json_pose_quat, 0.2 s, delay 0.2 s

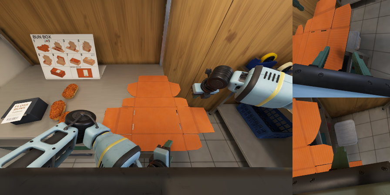R 568 -292 873, 34 0 -94, 1 -100 0, 0. L 285 -104 836, 59 -49 -64, -74 0 -68, 61. Base. Head 0 50. Camera 187 0 1314, 64 0 -77, 0 -100 0
{"right": {"position": [0.568, -0.292, 0.873], "rotation": [0.000, -0.985, -0.006, -0.175], "gripper": 0.000}, "left": {"position": [0.285, -0.104, 0.836], "rotation": [0.081, -0.574, 0.701, -0.415], "gripper": 0.061}, "base": [0.000, 0.000, 0.000], "head": [-0.001, 0.874]}

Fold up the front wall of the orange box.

{"left": {"position": [0.316, -0.100, 0.821], "rotation": [0.114, -0.553, 0.697, -0.442], "gripper": 0.035}, "head": [0.002, 0.873]}
